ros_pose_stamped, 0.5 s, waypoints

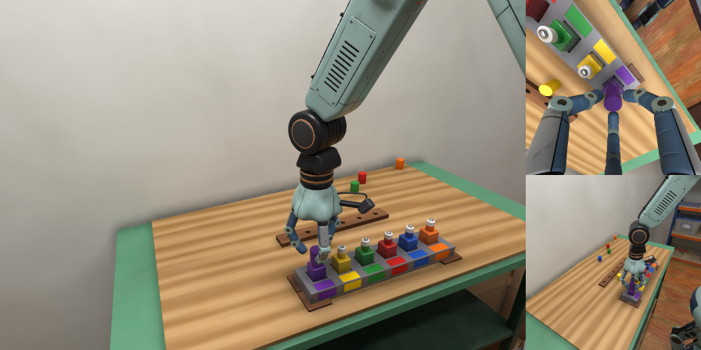R 372 147 956, 0 0 -100, -34 94 0, 34, tips 0 -25 147, 21 12 147, -22 13 146. Base. Camera -115 401 1376, 87 -27 -42, -33 -94 -6
pose: {position: {x: 0.3718, y: 0.1473, z: 0.9562}, orientation: {x: -0.170, y: 0.985, z: 0.001, w: 0.002}}
gripper: {position: 0.0339}
thumb: {thumb_x: 0.0000, thumb_y: -0.0250, thumb_z: 0.1466}
index: {index_x: 0.0212, index_y: 0.0122, index_z: 0.1465}
middle: {middle_x: -0.0220, middle_y: 0.0127, middle_z: 0.1463}
base: {forward: 0.0000, left: 0.0000, turn_left: 0.000}

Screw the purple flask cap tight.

pose: {position: {x: 0.3719, y: 0.1474, z: 0.9563}, orientation: {x: -0.318, y: 0.948, z: 0.001, w: 0.002}}
gripper: {position: 0.0343}
thumb: {thumb_x: 0.0000, thumb_y: -0.0248, thumb_z: 0.1468}
index: {index_x: 0.0215, index_y: 0.0123, index_z: 0.1467}
middle: {middle_x: -0.0221, middle_y: 0.0128, middle_z: 0.1462}
base: {forward: 0.0000, left: 0.0001, turn_left: 0.000}
